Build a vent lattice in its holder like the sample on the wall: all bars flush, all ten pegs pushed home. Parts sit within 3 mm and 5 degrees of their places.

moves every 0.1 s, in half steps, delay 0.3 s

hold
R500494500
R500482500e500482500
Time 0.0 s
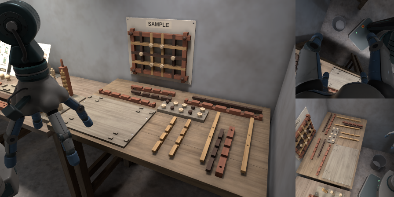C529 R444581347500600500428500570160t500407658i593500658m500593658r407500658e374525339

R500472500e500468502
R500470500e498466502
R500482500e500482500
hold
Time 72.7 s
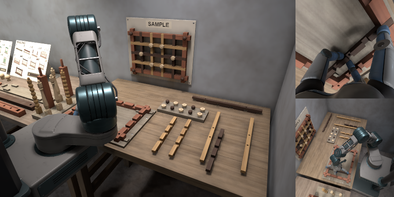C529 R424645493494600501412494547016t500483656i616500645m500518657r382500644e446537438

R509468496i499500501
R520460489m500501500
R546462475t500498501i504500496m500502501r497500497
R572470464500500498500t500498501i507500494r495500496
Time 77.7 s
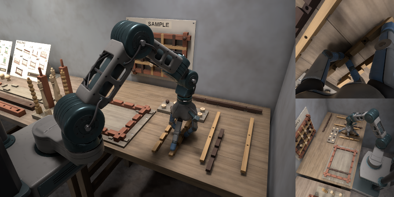C529 R536648434500600501411500545010t500486656i621500641m500514657r379500640e490538401

Rt500526482i493500505m500460466r507500505
Ri493500505r507500505
Ri493500505
hold
hold
R500502502
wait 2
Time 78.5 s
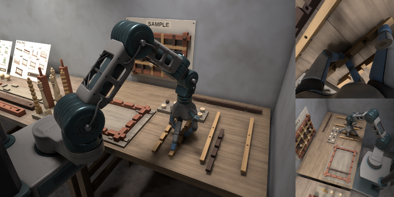C529 R536648434500600500411500545009t500486655i617500643m500514656r383500644e490538401

R500478500
R496456501
R479440509
R458436522500500502500i493500505m500459465
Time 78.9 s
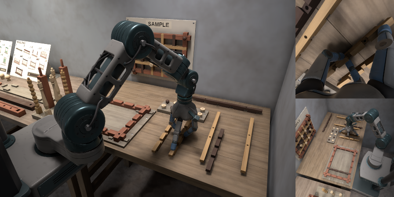C529 R536646434500600500410500545009t500486655i617500644m500514656r383500644e490537401

R434448535
R417468543501500504500e454480498
R408484547
R406492548499502504500
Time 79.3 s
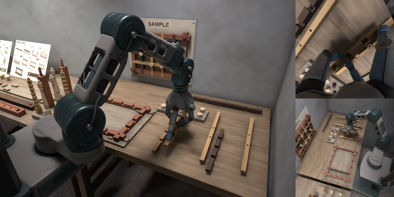C529 R528634438500600501411500545009t500486655i616500644m500514656r383500644e482530398

R407498549499502504500
R407500549501500504500
R406500548501500504500
R407498549501500506500
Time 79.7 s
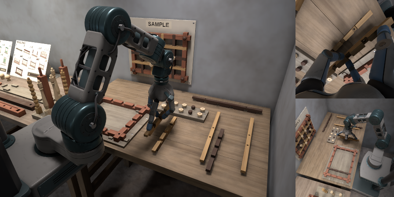C529 R508632449498600501411498546009t500486655i616500644m500514656r383500644e473527400

R407500549
R406500548499500504500e474504522
R407500549501502504500
R408500547501502504500
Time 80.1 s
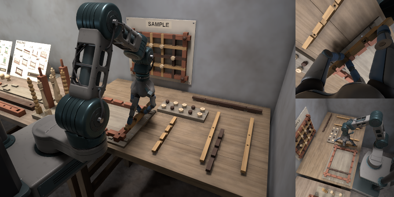C529 R488632459496600501411495546009t500486655i616500644m500514656r383500644e467525405

R410502547501500504500
R414506546501500504500
R425510539
R439514532501500504500
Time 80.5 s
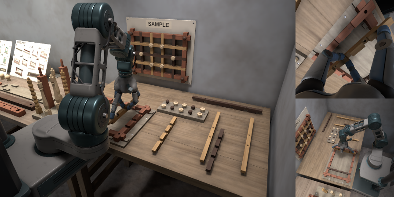C529 R468632470494600501412494547009t500486655i616500644m500514656r383500644e462526411

R458520522
R474522514
R489514505
hold
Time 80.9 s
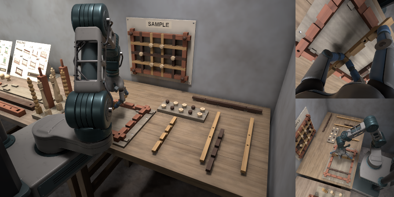C529 R455635477492600502412492547009t500486655i616500644m500514656r383500644e459527418

hold
hold
R500500502
R502504500503500503500
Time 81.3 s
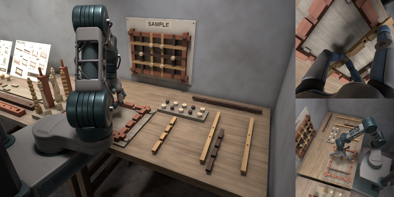C529 R453637477491600502412492547009t500486655i616500644m500514656r383500644e459528419

R502510498506500507500
R503512497506500509500t500525483i493500505m500459464
R502510500
R500510500
R498510500
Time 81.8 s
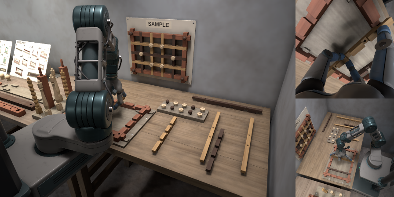C529 R453639477488599504412488547009t500486655i616500644m500514656r383500644e460528419

R500512500
R502512500i493500505
R502510500
R503506497
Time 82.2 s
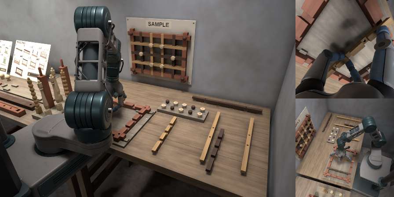C529 R453641477487599505413486547009t500486656i615500646m500514656r383500643e461529420

R505504497
R505502495
R505502495
R507504496501500496500
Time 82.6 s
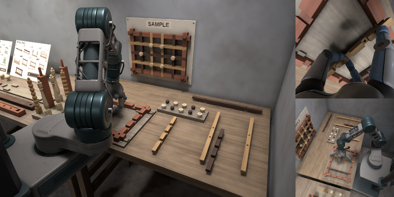C529 R454642477486599505413486547009t500486656i615500646m500514656r383500643e461530421

R508504498499500494500
R506506499496500491500m500458463r507500505
R504510499495500489500
R502512500496500491500
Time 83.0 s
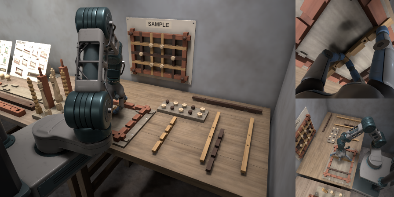C529 R454643477487599505412487546009t500486655i615500646m500514657r382500643e461530421

R500512500496500493500
R500510500e493508504
R500508500
hold
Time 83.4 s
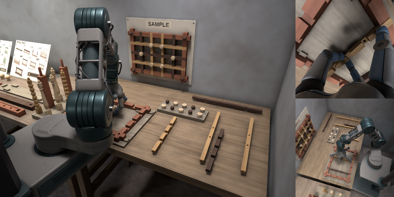C529 R454644477493600502412493547009t500486655i614500646m500514656r382500643e459530423

hold
hold
R502502498
Rt500519489i495500503m500466474r505500504
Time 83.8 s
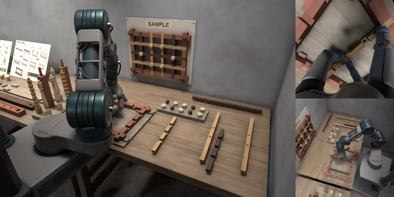C529 R454645477494600500412495547009t500486655i615500646m500514656r382500643e459531424

Rt500507497i498500501m500487493r502500501
R502500500t500499500i500500501m500501500r501500500
Rt500497500m500502500r501500500
Rr500500501
Ri499500501m500500499r499500500
R500502498t500501500i497500502r500500501
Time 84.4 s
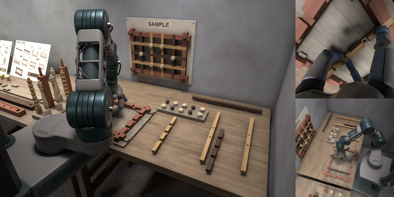C529 R454645477494600500412495547014t500484656i616500645m500517657r382500643e458531424

Ri496500503
hold
R500502500i498500501r505500503
Ri497500501
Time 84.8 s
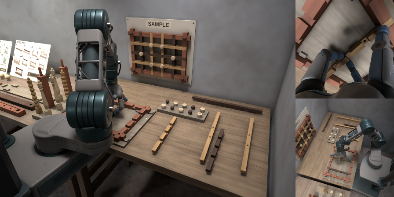C529 R454645477494600500412495547015t500484656i615500646m500518657r381500643e458531423

R500500500i498500501m500498499r504500502
R500494500i498500501r500500499
R500484498t500499500i497500502m500499499
R507470492i499500501
R517460486r499500500
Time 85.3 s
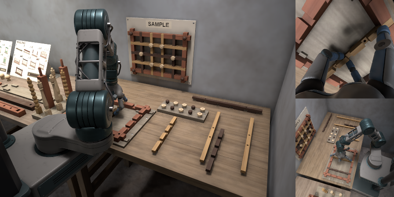C529 R454645477494600501412495547015t500484656i615500645m500518657r383500644e458531423

R538462467t500499500i504500498m500502500r499500500
R556470449t500497501i507500495m500503501r498500499
R569480433500500498500i508500494m500503501r495500496
R574488428t500497501i506500495r495500496
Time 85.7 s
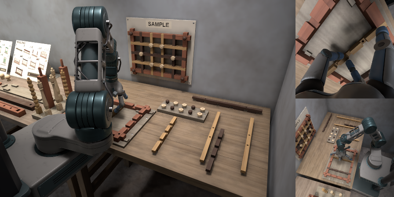C529 R457638474495600501412494547015t500483656i614500646m500517656r382500643e459527416

R576496428i504500496m500502501
R578498427
R578500427498500498500i502500498r499500499
R578500427e509500457
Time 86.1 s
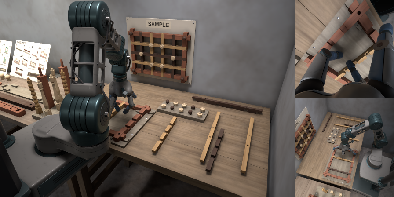C529 R472634460495600502412495547020t500480657i622500640m500520657r378500640e462523403

R578500427499502496500e507504459
R578500425
R578500427
R578500427
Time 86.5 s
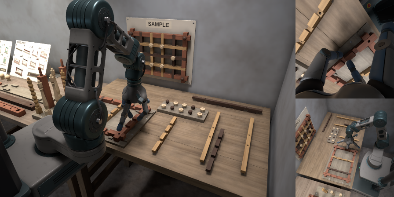C529 R488634445496600501412496547022t500480657i624500638m500521657r376500638e465523394

R576500428
R576500428497500497500
R578500427
R578500427
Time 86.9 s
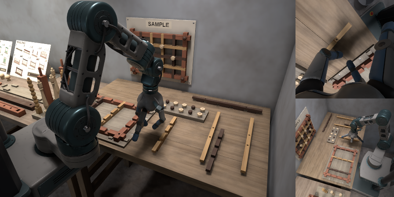C529 R505634428497600501412496547022t500480657i624500638m500521657r376500638e469523387

R578500427500502498500e529520473
R578500427e531522473
R576500426
R577502430499500496500
